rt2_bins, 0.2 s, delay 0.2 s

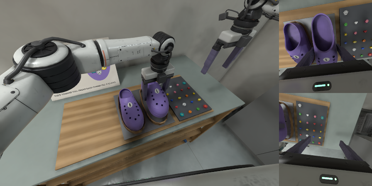R 526 -434 1027, 0 0 -100, 23 -97 0, 128. L 475 -126 924, 0 0 -100, 22 -98 0, 93. Base. Head -7 49. Camera 147 -10 1333, 65 -8 -76, -12 -99 0

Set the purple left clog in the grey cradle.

0 128 128 128 128 128 128 0 128 128 127 128 128 128 90 128 128 128 128 128
